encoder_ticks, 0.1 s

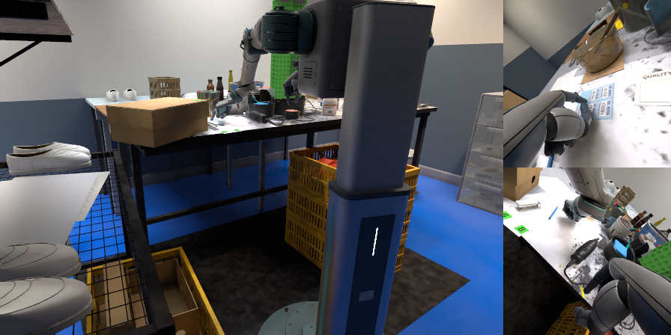R joints 55 30 124 105 -99 -105 66, 532 -18 919, -15 -7 -99, 89 43 -17, 10, tips 15 27 122, 15 68 123, 7 37 87, -9 31 78, -18 32 70. L joints 95 -2 6 40 104 60 -94, 719 266 799, 3 8 -100, -47 -88 -9, 0, tips 33 -78 94, 30 -112 115, 5 -29 74, -8 -26 69, -19 -28 65. Torso joints 806. Camera -800 504 1083, 92 -23 -32, -24 -97 1
2678,2389,3457,3239,925,850,2798,10,15,27,122,15,68,123,7,37,87,-9,31,78,-18,32,70,3125,2024,2116,2506,3226,2730,977,0,33,-78,94,30,-112,115,5,-29,74,-8,-26,69,-19,-28,65,806

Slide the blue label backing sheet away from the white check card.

2678,2388,3457,3238,925,850,2798,10,16,27,122,15,68,122,7,36,86,-9,31,77,-18,32,70,3143,2023,2118,2546,3220,2712,993,0,33,-78,95,30,-109,116,5,-29,74,-9,-26,69,-18,-29,65,805
